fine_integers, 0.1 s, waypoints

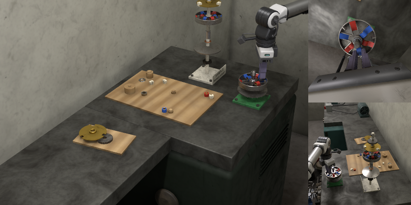R 538 -87 974, 0 -1 -100, 24 -97 1, 13. Base. Camera 464 1569 1856, 25 -82 -52, -96 -27 -3
53836,-8691,97356,31118,3712,-24,1322,0,0,0

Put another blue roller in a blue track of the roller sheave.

53947,-8656,96953,31200,3528,28,1034,-38,-16,1
